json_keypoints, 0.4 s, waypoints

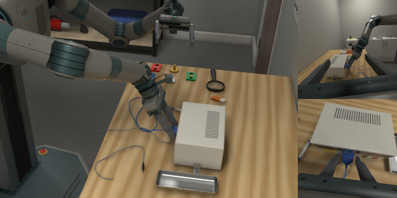R 720 -80 857, 49 8 -87, 16 -99 0, 60. L 638 195 1074, 29 -95 -13, -95 -30 8, 128. Camera 1013 -1263 1824, -26 78 -57, 95 32 2
{"right": {"points": [661.3, -89.7, 961.4, 714.1, -41.0, 857.3, 726.7, -119.7, 857.4]}, "left": {"points": [604.2, 309.2, 1089.5, 568.1, 173.2, 1080.4, 708.9, 217.2, 1068.3]}}

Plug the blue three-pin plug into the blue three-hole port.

{"right": {"points": [622.9, -93.9, 984.5, 676.7, -46.2, 880.5, 687.9, -125.1, 880.6]}, "left": {"points": [604.8, 309.0, 1089.3, 568.8, 173.0, 1080.1, 709.5, 217.1, 1068.1]}}
